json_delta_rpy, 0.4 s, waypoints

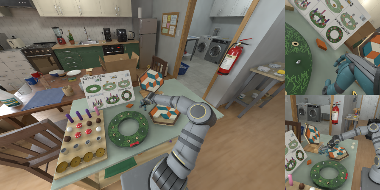R 543 -94 848, -1 2 -100, 100 0 -1, 27, tips 13 12 91, 13 67 91, 6 36 62. Base. Camera 19 126 1449, 72 -29 -63, -38 -93 0

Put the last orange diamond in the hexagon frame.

{"arm": {"position": {"x": 99.0, "y": 84.1, "z": -5.9}, "rotation": {"roll": -0.6, "pitch": -0.9, "yaw": -29.2}, "thumb": {"thumb_x": -0.1, "thumb_y": -0.1, "thumb_z": 0.1}, "index": {"index_x": 0.0, "index_y": 0.0, "index_z": -0.1}, "middle": {"middle_x": 0.0, "middle_y": 0.0, "middle_z": -0.7}}}
